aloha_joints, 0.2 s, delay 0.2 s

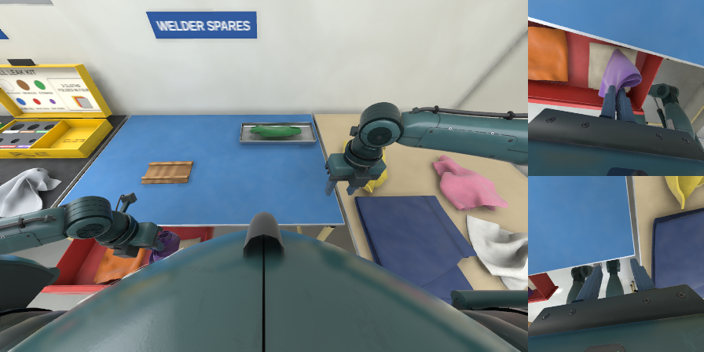R joints 88 56 -97 124 84 -84 66, 370 -205 937, 0 0 -100, 3 -100 0, 50. L joints 39 86 -77 136 61 -61 56, 255 299 826, 4 -11 -99, 1 -99 11, 5. Torso joints 414. Base. Head 0 52. Camera 105 0 1335, 62 0 -78, 0 -100 0
[0.686, 1.499, -1.349, 2.365, 1.061, -1.058, 0.973, 0.04, 1.536, 0.974, -1.687, 2.160, 1.471, -1.460, 1.160, 0.46, 0.414, 0.000, 0.000, 0.000, -0.001, 0.902]

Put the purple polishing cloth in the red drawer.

[0.647, 1.588, -1.366, 2.268, 1.388, -0.757, 0.641, 0.04, 1.536, 0.974, -1.687, 2.160, 1.471, -1.460, 1.161, 0.46, 0.414, 0.000, 0.000, 0.000, 0.000, 0.901]
